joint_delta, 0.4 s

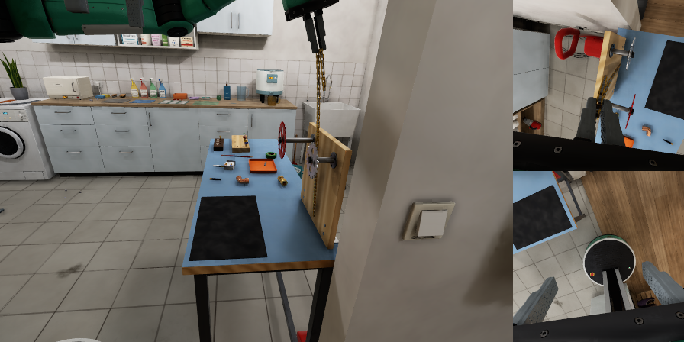R joints 103 14 -78 97 -75 103 -93, 500 34 1403, 0 0 -100, 0 -100 0, 110. L joints 94 35 -72 61 72 -93 -57, 808 351 1386, 33 6 -94, -93 -17 -34, 7. Torso joints 874. Camera 724 -326 1350, -7 91 -40, 100 9 3

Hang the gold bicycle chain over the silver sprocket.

R500500500500500500501500 L510470500434519461467493
